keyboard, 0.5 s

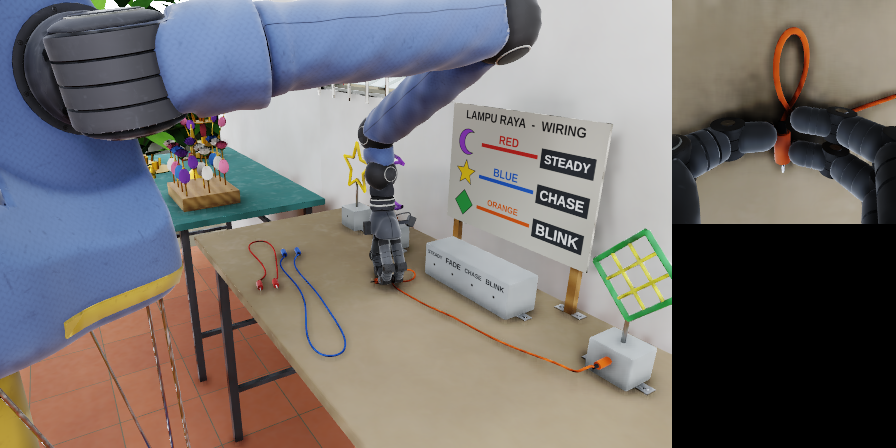R 114 558 1113, 5 98 -17, 26 -17 -95, 9, tips 0 -17 157, 15 14 160, -15 15 160. Base. Camera 562, -1 34 94, 100 2 0

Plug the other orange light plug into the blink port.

> d2 r22 s2 e1 x4 middle 0 -1 -1
